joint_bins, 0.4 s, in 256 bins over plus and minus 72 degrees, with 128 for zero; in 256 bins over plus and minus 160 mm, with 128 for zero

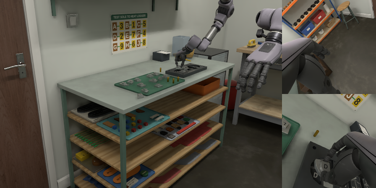R joints -49 22 95 -29 -59 124, 68 -510 926, 0 -6 -100, 0 -100 6, 11, tips 15 28 124, 22 64 125, 5 44 63, -12 42 56, -28 40 51. L joints 22 23 85 23 -70 -2, 592 425 1133, 0 0 -100, -100 0 0, 96, tips 15 12 123, 26 -105 124, 5 -106 125, -16 -106 122, -40 -102 103. Torso joints 727. Base. Camera 1327 884 1389, -52 -78 -35, -84 55 1

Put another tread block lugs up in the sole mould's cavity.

132 125 120 125 132 129 0 128 128 128 128 128 128 128 128 128 128 128 128 128 128 128 128 128 128 128 128 128 255 128 128 128 128 128 128 128 128 128 128 128 128 128 128 128 128 128 128 128
